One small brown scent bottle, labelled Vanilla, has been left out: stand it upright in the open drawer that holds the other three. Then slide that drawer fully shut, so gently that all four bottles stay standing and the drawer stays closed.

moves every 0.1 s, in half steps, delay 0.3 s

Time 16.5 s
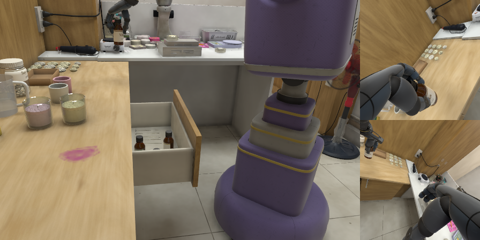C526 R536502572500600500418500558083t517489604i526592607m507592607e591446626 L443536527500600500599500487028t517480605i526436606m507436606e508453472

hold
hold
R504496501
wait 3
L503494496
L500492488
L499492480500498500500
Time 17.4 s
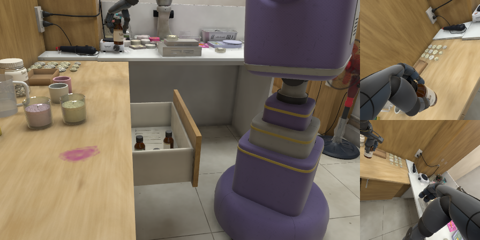C526 R536502572500600500418500558083t517489604i526592607m507592607e591446626 L444536527500600500599500487028t516480605i526436606m507436606e508453472

L498492471e503508476
L499490464500498500500e504510468
L498490455500496500500e507508467
L497490449500496500500e509510461
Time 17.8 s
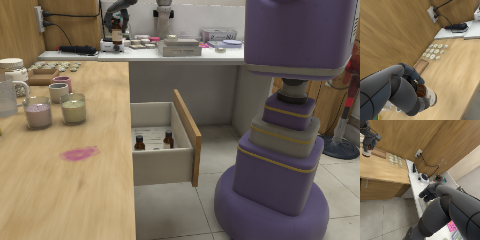C526 R536502572500600500418500558083t517489604i526592607m507592607e591446626 L443535523500600500599500488028t516480605i526436606m507436606e509453469

L498490441500494500500e512512455
L499490435500494500500e515514452
L501492432500494500500e519518446
L506494428500494502500e522524442
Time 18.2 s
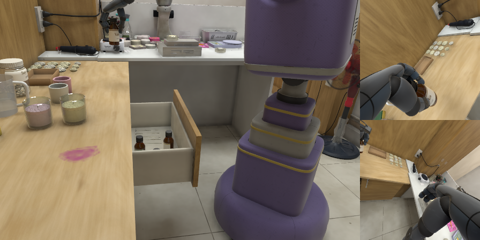C526 R536502572500600500418500558083t517489604i526592607m507592607e591446626 L441534512500600500600500491028t516480605i526436606m507436606e511455459

L508498424498494500500e526524443
L511500421500492500500e528526445
L517502422500492500500e532532444
L521508424500492500500t500464484e536542442
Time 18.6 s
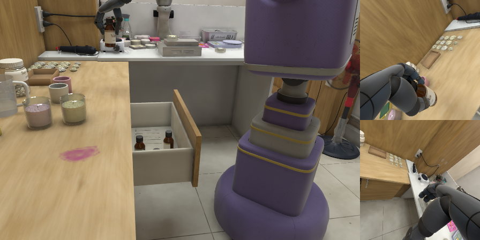C526 R536502572500600500418500558083t517489604i526592607m507592607e591446626 L441533496500600500600500496028t516480605i526436606m507436606e516460446

L524510427500492500500
L528514429500492500500
L531518436500492500500
L534522442498492500500
